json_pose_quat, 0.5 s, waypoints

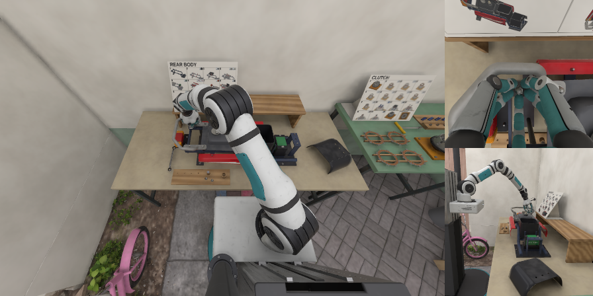R 669 379 198, 37 0 -93, -76 -58 -30, 20, tips 0 -18 147, 18 -5 147, 11 14 147, -10 15 146, -17 -6 147. Base. Head 0 57. Camera 13 190 906, 54 0 -84, 0 -100 0
{"arm": {"position": [0.669, 0.379, 0.198], "rotation": [0.087, -0.872, 0.451, -0.170], "gripper": 0.020, "thumb": [0.000, -0.018, 0.147], "index": [0.018, -0.005, 0.147], "middle": [0.011, 0.014, 0.147], "ring": [-0.010, 0.015, 0.146], "little": [-0.017, -0.006, 0.147]}, "base": [0.000, 0.000, 0.000], "head": [0.001, 0.996]}

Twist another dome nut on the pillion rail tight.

{"arm": {"position": [0.670, 0.379, 0.198], "rotation": [0.085, -0.878, 0.438, -0.171], "gripper": 0.012, "thumb": [0.000, -0.013, 0.147], "index": [0.012, -0.003, 0.147], "middle": [0.008, 0.010, 0.147], "ring": [-0.008, 0.012, 0.146], "little": [-0.012, -0.004, 0.147]}}
